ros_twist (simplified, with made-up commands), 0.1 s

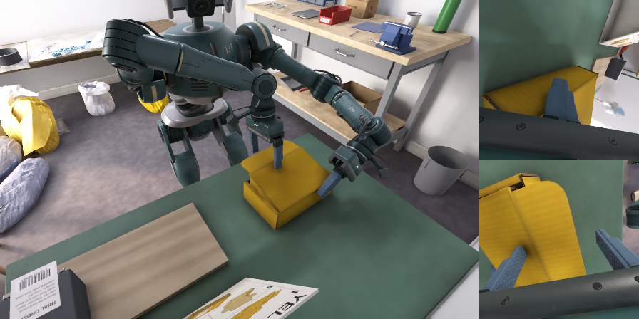R 456 -23 93, 18 0 -98, -98 1 -18, 100. L 623 41 56, 5 -80 -60, -1 -60 80, 0. Base. Camera 890 -380 580, -63 39 -67, 54 84 -1

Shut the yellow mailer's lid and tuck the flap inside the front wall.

right_twist: {linear: {x: 0.019, y: -0.006, z: 0.001}, angular: {x: 0.03, y: -0.07, z: 0.09}}
right_gripper: {position: 0.100}
left_twist: {linear: {x: 0.000, y: 0.000, z: 0.000}, angular: {x: 0.00, y: 0.00, z: 0.00}}
left_gripper: {position: 0.000}
cmd_vel: {linear: {x: 0.000, y: 0.000}, angular: {z: 0.00}}
